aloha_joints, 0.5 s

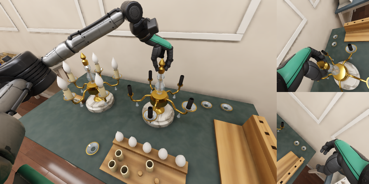R joints 138 61 -94 84 98 -86 13, 541 -329 466, 1 0 -100, 98 20 1, 41, tips 15 19 124, 23 75 125, 6 75 125, -10 40 66, -22 39 60. L joints 98 47 -69 96 89 -73 3, 562 120 299, 0 0 -100, -70 72 0, 17, tips 13 -31 124, 24 -65 126, 6 -61 125, -10 -43 56, -22 -42 51. Torso joints 220. Base. Head 23 32. Camera 150 35 520, 69 33 -64, 38 -92 -6
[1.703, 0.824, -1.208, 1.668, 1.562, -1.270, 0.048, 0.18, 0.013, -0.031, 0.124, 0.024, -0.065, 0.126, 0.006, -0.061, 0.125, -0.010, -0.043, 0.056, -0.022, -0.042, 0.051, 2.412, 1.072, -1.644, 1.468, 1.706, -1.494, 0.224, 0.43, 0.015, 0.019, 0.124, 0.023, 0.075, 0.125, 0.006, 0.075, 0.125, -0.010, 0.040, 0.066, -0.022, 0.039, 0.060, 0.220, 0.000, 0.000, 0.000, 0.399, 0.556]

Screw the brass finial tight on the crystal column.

[1.723, 0.832, -1.231, 1.712, 1.494, -1.271, 0.216, 0.24, 0.013, -0.027, 0.125, 0.024, -0.068, 0.126, 0.005, -0.064, 0.125, -0.010, -0.043, 0.056, -0.021, -0.041, 0.051, 2.413, 1.073, -1.644, 1.468, 1.706, -1.494, 0.224, 0.43, 0.015, 0.019, 0.124, 0.023, 0.075, 0.125, 0.006, 0.075, 0.125, -0.010, 0.040, 0.066, -0.021, 0.039, 0.060, 0.220, 0.000, 0.000, 0.000, 0.399, 0.556]
